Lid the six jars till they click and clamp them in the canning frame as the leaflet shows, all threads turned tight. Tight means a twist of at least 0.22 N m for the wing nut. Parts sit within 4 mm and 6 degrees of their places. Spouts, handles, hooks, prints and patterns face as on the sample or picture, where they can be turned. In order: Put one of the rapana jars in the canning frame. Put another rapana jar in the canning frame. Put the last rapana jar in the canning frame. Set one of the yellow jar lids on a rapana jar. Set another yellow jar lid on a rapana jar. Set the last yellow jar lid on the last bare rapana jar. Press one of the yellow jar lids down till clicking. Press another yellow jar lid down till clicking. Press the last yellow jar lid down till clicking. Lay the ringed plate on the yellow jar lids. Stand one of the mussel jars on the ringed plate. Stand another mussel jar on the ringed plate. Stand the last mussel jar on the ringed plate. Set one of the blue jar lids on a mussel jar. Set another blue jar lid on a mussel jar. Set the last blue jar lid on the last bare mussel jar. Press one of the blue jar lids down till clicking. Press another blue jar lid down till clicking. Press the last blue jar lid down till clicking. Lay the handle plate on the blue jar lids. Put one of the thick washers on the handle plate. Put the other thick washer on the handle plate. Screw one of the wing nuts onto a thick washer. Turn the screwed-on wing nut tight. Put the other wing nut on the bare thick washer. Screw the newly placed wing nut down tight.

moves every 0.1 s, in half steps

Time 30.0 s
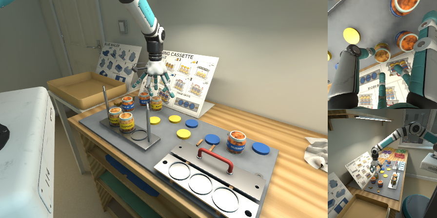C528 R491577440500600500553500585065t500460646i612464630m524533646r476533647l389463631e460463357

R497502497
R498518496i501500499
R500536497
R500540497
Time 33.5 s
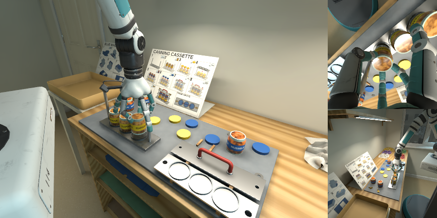C528 R476578381500600500566500575046t500469647i594470643m518525647r482525646l407470643e452431328

hold
R500496497
hold
hold
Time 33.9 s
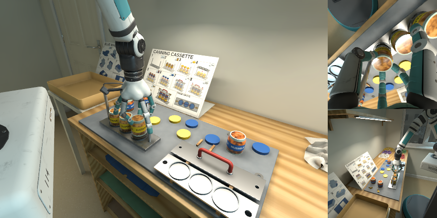C528 R476578381500600500566500575046t500469647i594470643m518525647r482525646l407470643e452431329

R498506496
R498514496
R498518496
R498514499
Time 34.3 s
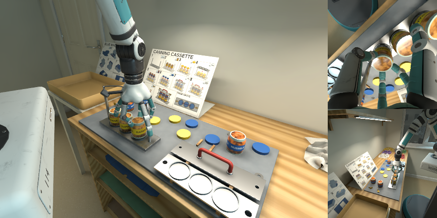C528 R476582381500600500566500575046t500469647i594470643m518525647r482525646l407470643e453433331

R498506499
hold
R498498496
hold
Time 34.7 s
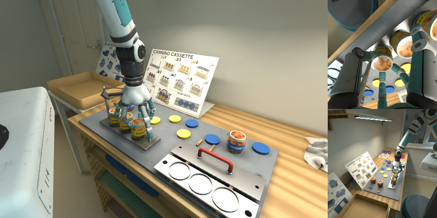C528 R475583381500600500566500575046t500469647i594470643m518525647r482525646l407470643e454433331

hold
R500498497
Rt500503499m498497499r501498499
Rt500501500m500499500r500499500
Rt500499500m500501500r500501500
Rm501501500r500501500
Rt500499500r499501500
Rt500499500m501501500r499501500
Rt500495500i501500499m503504500r497504500l499500499
Rt500492500i510497494m505506500r495507500l490497494
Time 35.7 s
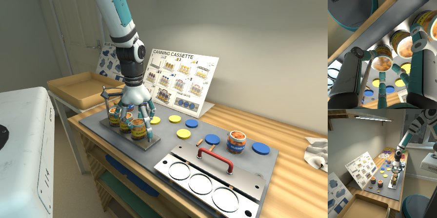C528 R475583381500600500566500575052t500466647i594470643m520528647r480527647l407470643e454433331

Ri514495491m505506500l488496493
Ri514495490l485495490
Ri510497492l489496492
Rr499501500l492497494
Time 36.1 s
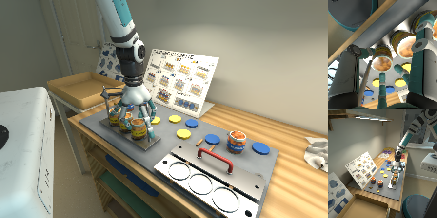C528 R475583381500600500566500575066t500459647i608465634m524533647r476533647l392465633e454433331

R500488497
R500466497i504499496l498500498
R503440508500502500500l498500498
R512418526500508500500
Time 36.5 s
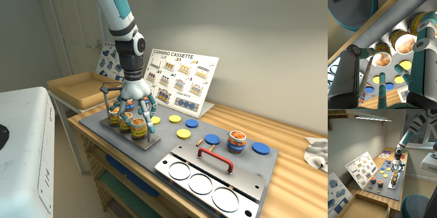C528 R476576382500600500566500575067t500459647i610465632m525533647r476533647l389464631e452430327

R526422553500514500500i504499496l497499497
R538444582500522500500
R541494588499524502500i504498496
R533558573500520500500
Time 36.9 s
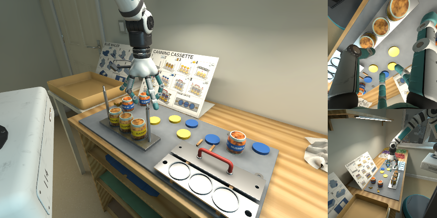C528 R483565397500600500576500565067t500459647i611464631m525534647r476533647l389464631e453432330

R527596555500514500500
R522602545501512498500
R517586536503510500500i501500499
R510560525503508500500
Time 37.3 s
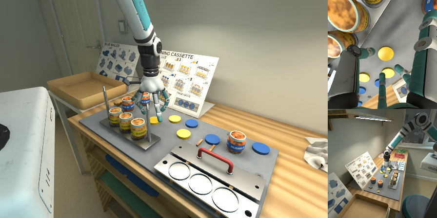C528 R488586409500600499582501557067t500459647i612463630m525534647r476533647l389464631e460448346

R505534512
hold
hold
R500498497
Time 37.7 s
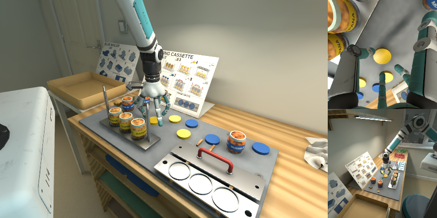C528 R489590411500600500583500555067t500459647i611464631m525534647r476533647l389464631e461451348

hold
R500508497
R498526499
R500538500
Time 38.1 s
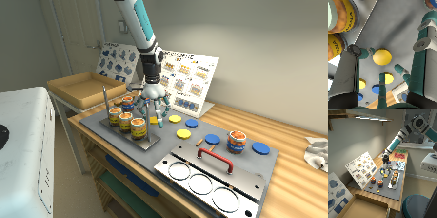C528 R489593411500600500583500555067t500459647i611464631m525534647r476533647l389464631e462453350

R500538500
R500526497
hold
hold
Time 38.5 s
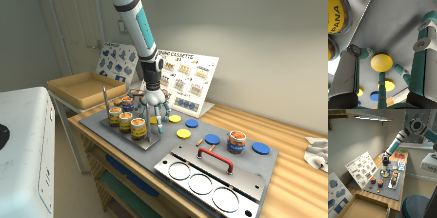C528 R489599411500600500583500555067t500459647i611464631m525533647r475533647l389464631e463457352

Rt500503500m498498500r502498500l498499498
Rt500506500m496495500r504496500
Rt500509500m494492500r505493500
Rt500510500m492490500r506491500
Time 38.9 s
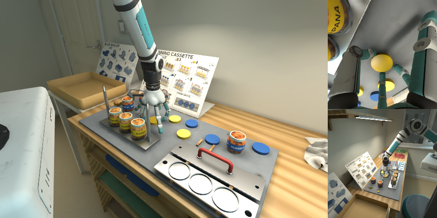C528 R489599411500600500583500555058t500464647i611464631m523531647r478530647l388463630e463457352

Rt500511500m492489500r507490500
Rt500502499m497496499r501498499
R498502496t500506497i500500499m497496497r503496497l502501501
Ri497501502l504501504
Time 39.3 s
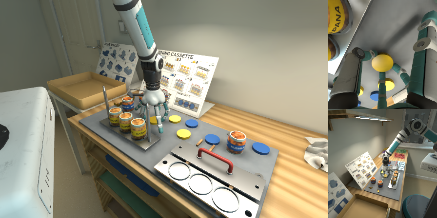C528 R489599411500600500583499555053t500467648i611464631m521528648r480528648l388464630e463457352

R498498496i496501503l506502505
R497480497i497501502l504501503
R493458496500498500500r503495498l503501502
R477430493500494500500i501500499l505502504
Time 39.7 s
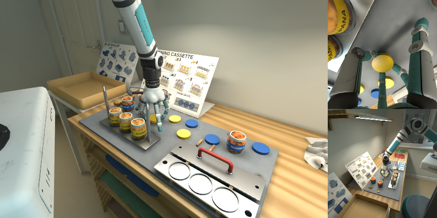C528 R488595411500600500583500556052t500467647i602467638m520528647r480528647l394466635e462454350

R462408492500490500500l506502504
R450398491500484500500
R442398488500482500500
R437398488500482500500l503501502
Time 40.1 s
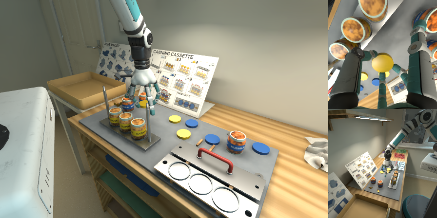C528 R478574409501600501577499564052t500467647i600468640m520528647r480528647l400468639e453440340

R435400487499480502500
R431406486499478502500
R428422486499478502500
R425484486500478500500
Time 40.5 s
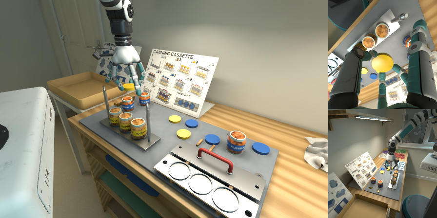C528 R463554406500600500565500576052t500467647i600468640m520528647r480528647l402468641e444429328

R425550486500478500500
R439584488499482502500
R457588489499486502500
R477570493
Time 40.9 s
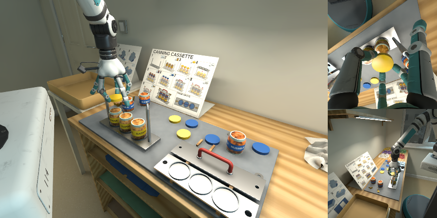C528 R450569404500600500554500584052t500467647i600468640m520528647r480528647l402468641e440433334

R493546496
R500520497
hold
R500498497
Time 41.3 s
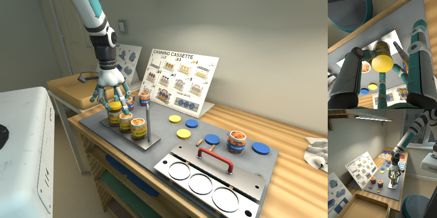C528 R449576404500600500554500584052t500467647i600468640m520528647r480528647l402468641e440435338

hold
R500500497
R500510494501498498500
R498522493
R498524493
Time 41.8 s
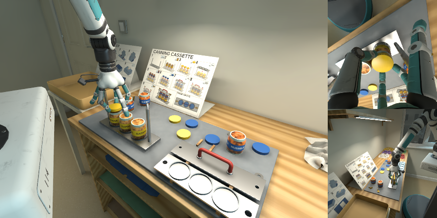C528 R449578403501600500553500585052t500467647i600468640m520528647r480528647l402468641e440436339

R498520496
R500512497
hold
hold
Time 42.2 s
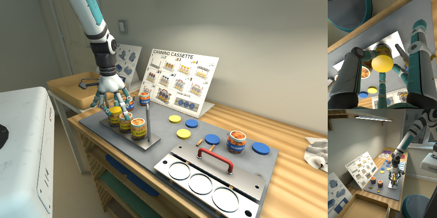C528 R449581403501600500553499585052t500467647i600468640m520528647r480528647l402468641e440438341

Rt500504498i503499498m499498499r501496499
Rt500501500i501500499m499499500r501499500
Rt500499500i501500500m500501500r500501500
Rr500501500
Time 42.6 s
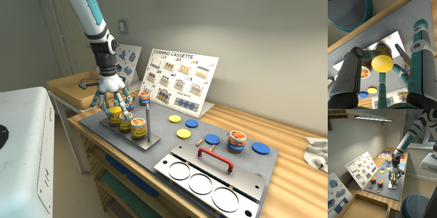C528 R449581403501600500553499585054t500466647i601467639m521529647r479529647l402468641e440438341

Rt500499500i498500501m501501500r499501500
Rt500499500i499500501m501501500r499501500
Rt500497500m502502500r498502500
Rt500493500i507498495m504505500r496505500l495498497
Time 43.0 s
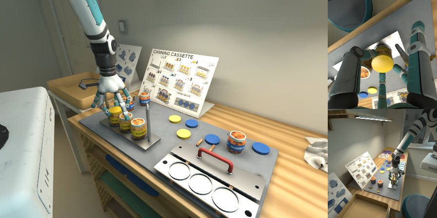C528 R449581403501600500553499585058t500464647i598468641m522531647r478530647l402468641e440438341

Ri506498496m503504500l490497493
Ri510497492r498502500l489496491
Rt500499499i506498495l491497492
Ri506498495l493498494
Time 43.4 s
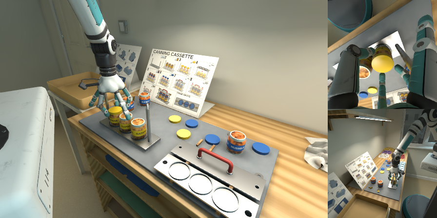C528 R449581403501600500553499585067t500459647i607465635m525534647r475534647l391465632e440438341

R500494497i506498494
R500478497i505498495
R503458497
R516432500
